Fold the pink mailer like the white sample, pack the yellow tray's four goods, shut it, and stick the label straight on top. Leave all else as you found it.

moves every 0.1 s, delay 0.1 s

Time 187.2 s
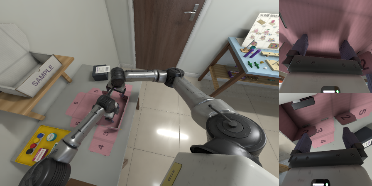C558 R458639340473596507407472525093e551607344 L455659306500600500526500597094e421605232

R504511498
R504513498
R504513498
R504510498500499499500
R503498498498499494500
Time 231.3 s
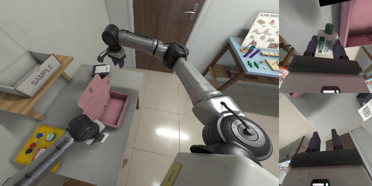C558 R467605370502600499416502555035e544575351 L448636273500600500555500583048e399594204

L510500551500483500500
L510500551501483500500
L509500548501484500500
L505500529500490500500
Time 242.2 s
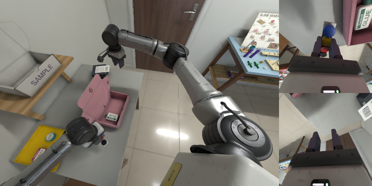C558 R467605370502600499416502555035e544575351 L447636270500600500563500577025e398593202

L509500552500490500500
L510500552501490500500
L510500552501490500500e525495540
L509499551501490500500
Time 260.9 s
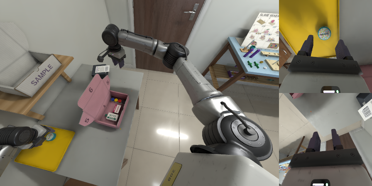C558 R467605370502600499416502555035e544575351 L367644269480597512550500586066e392589184

L498515501
L495529502
L496530502501500500500
L496521503501500501500
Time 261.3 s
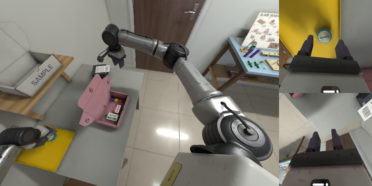C558 R467605370502600499416502555035e544575351 L366650269480597512550500586066e393592185

L497511501
hold
L500500500
L500500500500500500497
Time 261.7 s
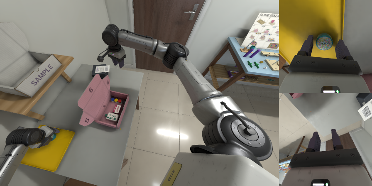C558 R467605370502600499416502555035e544575351 L365656270479597512550500586066e394595187

hold
hold
L500500500500500500496
hold
L500500500500500500497
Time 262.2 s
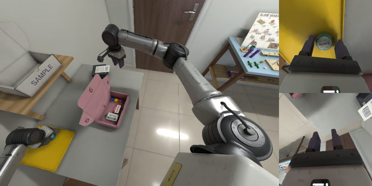C558 R467605370502600499416502555035e544575351 L365656270479597512550500586062e394595187

hold
L500500500500500500497
hold
L500500500500500500497
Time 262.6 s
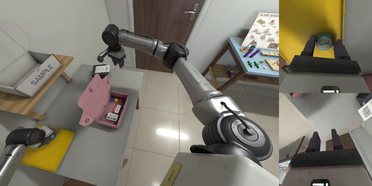C558 R467605370502600499416502555035e544575351 L365656270479597512550500586056e394595187

hold
L500500500500500500497
hold
L500500500500500500497
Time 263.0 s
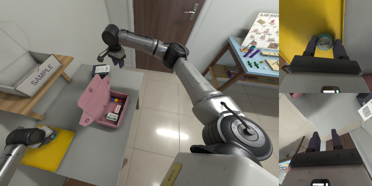C558 R467605370502600499416502555035e544575351 L365656270479597512550500586050e394595187

hold
L500500500500500500497
hold
L500500500500500500497
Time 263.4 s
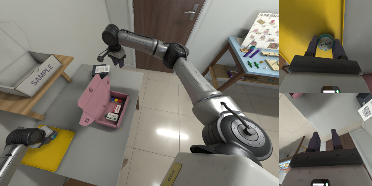C558 R467605370502600499416502555035e544575351 L365656270479597512550500586045e394595187

hold
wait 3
L508481497
L517463494500499500500e493481486
L529465492500498500500
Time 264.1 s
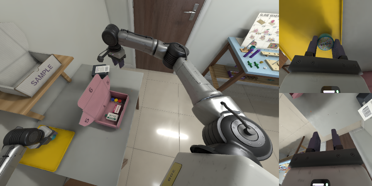C558 R467605370502600499416502555035e544575351 L367650269479597513550500586044e394594185

L542479491500497499500
L550489492500497499500
L552494492500497500500
L551495492500497500500
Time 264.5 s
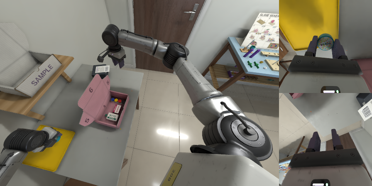C558 R467605370502600499416502555035e544575351 L385642266478597512547500588044e392589179

L551494492499496500500e500500501
L551494492499496500500e500500505
L551495492500497499500e502503509
L552495492500497499500e503507511
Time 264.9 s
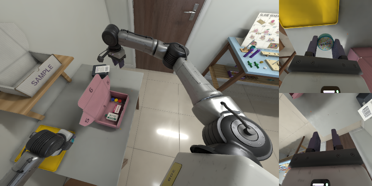C558 R467605370502600499416502555035e544575351 L407639262477597510542500591044e392590179

L552495492500497500500e503506515
L551495492500496500500
L550495495500496499500
L547495506499497499500
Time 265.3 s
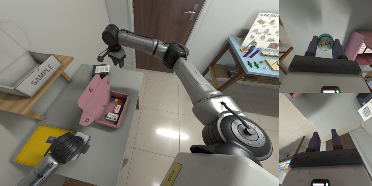C558 R467605370502600499416502555035e544575351 L429637258477597510537500593044e393593185

L540496520499497500500
L526497536500497500500
L512499546500497500500e516498543
L505499550500498500500e516495540
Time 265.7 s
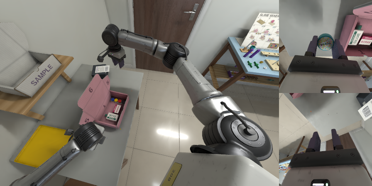C558 R467605370502600499416502555035e544575351 L444636269477597508533500594044e399596203

L503499551500498500500e518495539
L504499552500498499500
L504499552501498500500
L503499552501498500500
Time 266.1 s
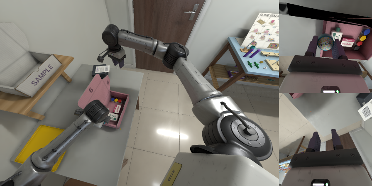C558 R467605370502600499416502555035e544575351 L446635292477597506529501596044e407595220

L503499551501498500500
L503499552
L503499548501499500500
L502499530
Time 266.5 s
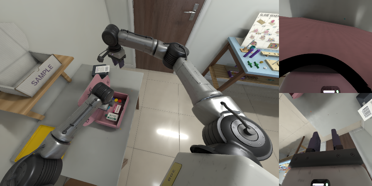C558 R467605370502600499416502555035e544575351 L448635314477597506527500596044e420593236

hold
L497500500
hold
hold
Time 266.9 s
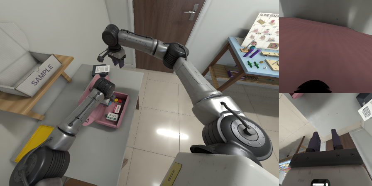C558 R467605370502600499416502555035e544575351 L448635319477597506526500597044e425591241

hold
L500519501500499500500e503506501
L500538501e506514500
L501544500
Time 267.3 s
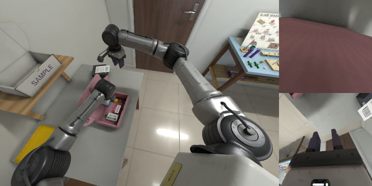C558 R467605370502600499416502555035e544575351 L448640319477597506525500597044e425592241

L501538499
L500527499
L499517500500500500511
L500508501
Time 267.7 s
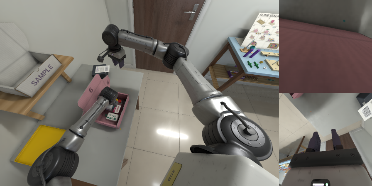C558 R467605370502600499416502555035e544575351 L448655319477597506525500597044e428600241

hold
hold
hold
hold
L500478500
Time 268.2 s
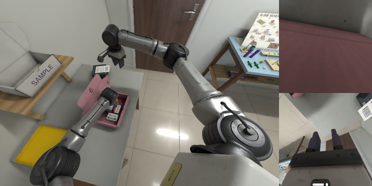C558 R467605370502600499416502555035e544575351 L448656319477597506525500597055e429601241

L500456499
L497448496e486473500
L496454488499501500497
L494467475498505500500
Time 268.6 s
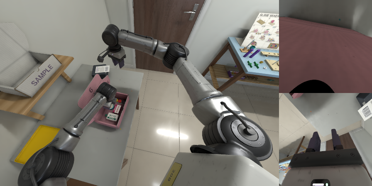C558 R467605370502600499416502555035e544575351 L448641318477597507525499597055e425594240

L493481464498509499500
L496484460497513498500
L501480463497516497497
L502481472497518497500
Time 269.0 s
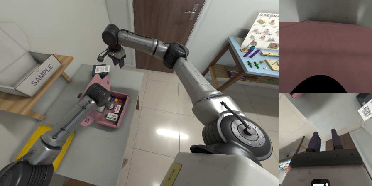C558 R467605370502600499416502555035e544575351 L446630305479597507537502593052e414590231

L499485478497518497497
L498487480496518497500e486489484
L498487480496518498497
L497487482497517498500
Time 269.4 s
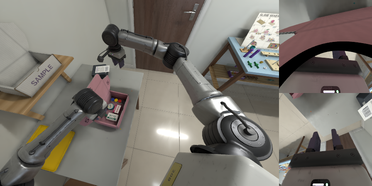C558 R467605370502600499416502555035e544575351 L446622294485599508561503579046e407586223

L496489483497517497497
L495491485497517497500
L494491486497517497497
L495490485497518497500
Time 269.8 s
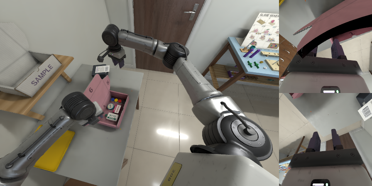C558 R467605370502600499416502555035e544575351 L444617286491599507582503558037e401582215

L495489484497518498500
L496488482497517498500
L497487481497517497500
L497487481497517497500e492485485
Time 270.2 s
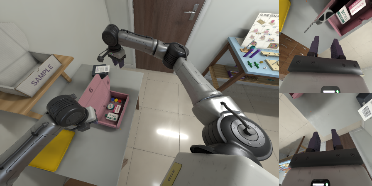C558 R467605370502600499416502555035e544575351 L442612279496600505593502537037e399580211

R498500497500499500500 L496487483497518498497e492476486
R490500483500496501500 L493489489497518498497e493482487
R481500469500493501500 L489491495498517498500
R474499472500489501500 L484494504499517499500
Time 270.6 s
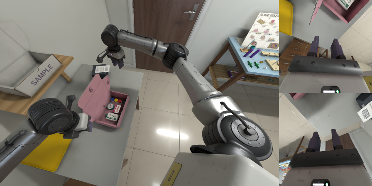C558 R466605367502600499415502553035e543575351 L440607272500600501599500510037e395573204

R469500482500485500500 L480497512499518500500
R467499490500483500500 L477498518500518500500
R470500494500484500500 L477499520500517500500
R482500496500490500500e483495494 L486501513500510500500
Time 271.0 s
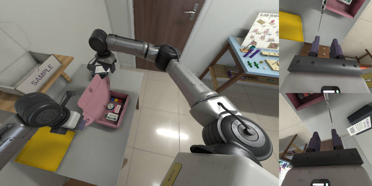C558 R453605358501600500406501534035e532575348 L432605277501600500599499484034e395572204

Re495494499 L496501504
hold
L501500499500500500500
hold
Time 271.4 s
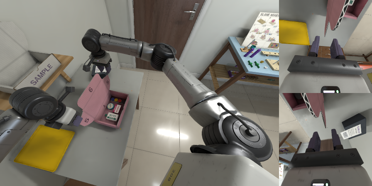C558 R448604357501600500403501526035e527572347 L428604280501600499597498475034e396572206

hold
R499517499 L500517502
R499532497499500499500 L501532503500500499500
R500535496 L502534502
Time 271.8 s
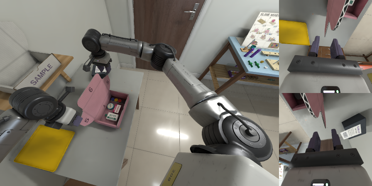C558 R448606357501600500403501526035e528574347 L428607280501600499597499475034e396573206

R500527498 L501526500
R500515500 L500515501
R500504501
hold
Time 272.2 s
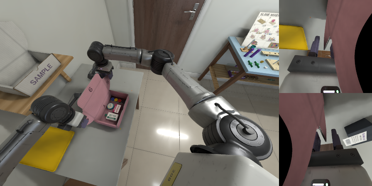C558 R448618356502600499403502526035e528580346 L428618281502600499597498475034e396580206

R500500500500500500465 L500499500500500500466
hold
R500500500
L500500500
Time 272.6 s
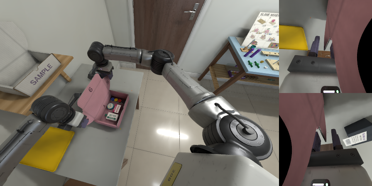C558 R448618356502600499403502526030e528580346 L428618281502600499597498475034e397580206

hold
hold
hold
hold
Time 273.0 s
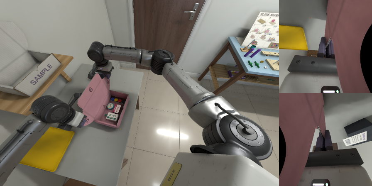C558 R448618356502600499403502526003e528580346 L428618281502600499597498475003e397580206

hold
hold
R501500499500506500500 L504500498500492500500
R503500498500512500500 L508500497500485500500
R504500497500514500500 L509500498500482500500
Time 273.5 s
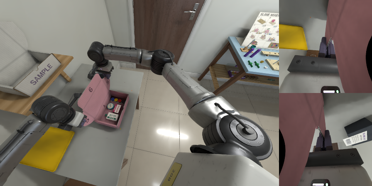C558 R448618356502600499404502529002e528580346 L429618280502600499598498479002e397580206

R503500497500514500500 L508500499500482500500
R502500497500515500500 L508500499500482500500
R501500496500515500500 L508500499500481500500
R500500496500515500500 L507500500500481500500e501499503
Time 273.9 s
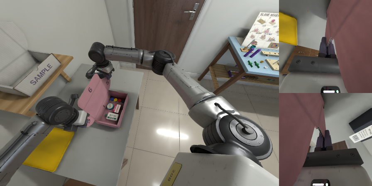C558 R449618354502600499412502548002e529581347 L433618280502600499600498506002e397581206

R500500496500515500500e500498500 L506500501500482500500e501499504
R499499496500515500500 L506500502500482500500e502501504
R499500495501514500500 L506500503500482500500e502501504
R499500495500514500500 L505500503500482500500
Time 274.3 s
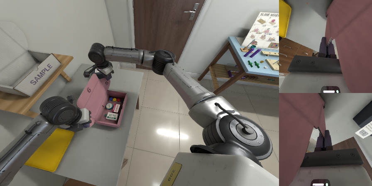C558 R449618353502600499425502566002e530581347 L435618280502600500594498533002e398581208

R498500494500514500500 L504500504500481500500
R497500494500514500500 L504500504500481501500
R497500494500514501500 L504500504500482501500
R498500494500514501500 L504500505500482501500
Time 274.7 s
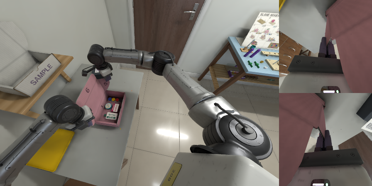C558 R449618350501600499441501581002e529581347 L438618281501600500581499558002e399582210

R498500494500515501500 L503500506500482501500
R497500494500515501500 L503500506500482501500
R496500494500514501500 L503500507500482501500
R496500493500514501500 L503501507501482502500
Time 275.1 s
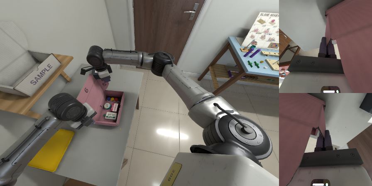C558 R448618348500600500460500592002e529583346 L439618283500600500563500578002e400582212

R497500493500514502500 L502501507501482502500
R497500493500514502500 L502501507501482502500
R497501493500514502500 L503501507501482502500e504498508
R497501493499514502500 L502501508501482502500e504498508
